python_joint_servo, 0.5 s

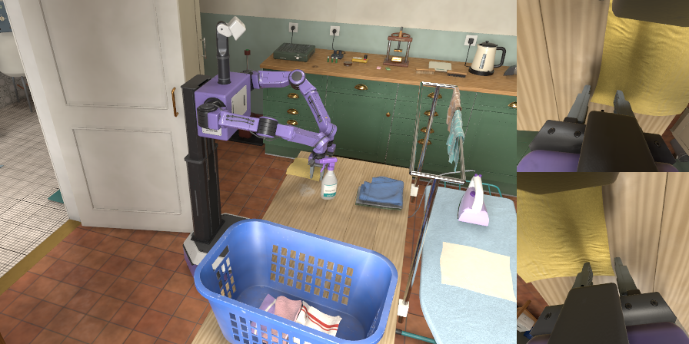R joints 90 3 58 59 -51 -75 -17, 563 -14 813, -2 0 -100, 100 0 -2, 42. L joints 100 13 42 71 -42 -63 -35, 571 126 813, -2 0 -100, -100 6 2, 45. Torso joints 770. Base. Camera 936 -1914 2032, -29 80 -53, 94 34 -1
right.servo_j([1.565, 0.048, 1.010, 1.035, -0.884, -1.304, -0.302])
right.gripper.move(0.042)
left.servo_j([1.745, 0.233, 0.735, 1.232, -0.737, -1.093, -0.605])
left.gripper.move(0.045)
torso.move(0.770)
base.move(0.000, 0.000, 0.000)

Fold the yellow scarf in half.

right.servo_j([1.571, 0.054, 1.004, 1.059, -0.890, -1.293, -0.293])
right.gripper.move(0.031)
left.servo_j([1.755, 0.236, 0.725, 1.258, -0.751, -1.076, -0.593])
left.gripper.move(0.031)
